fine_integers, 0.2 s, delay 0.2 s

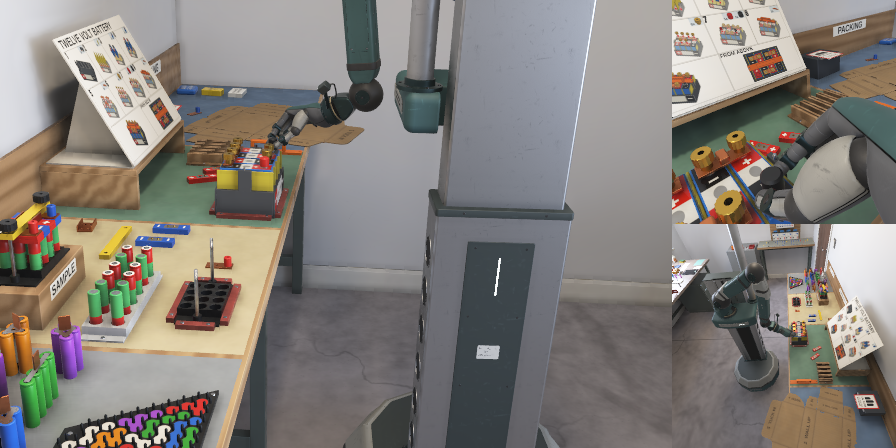R 154 465 946, -36 66 -66, 86 50 4, 7, tips 16 30 124, 16 59 125, 7 45 65. Base. Camera -1536 362 1431, 93 -2 -37, -1 -100 4
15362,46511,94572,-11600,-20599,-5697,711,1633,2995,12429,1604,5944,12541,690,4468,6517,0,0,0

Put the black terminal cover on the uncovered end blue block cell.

15339,46553,94278,-11592,-20606,-5664,0,1644,3823,12205,1688,5184,12328,685,4474,6453,2,0,1
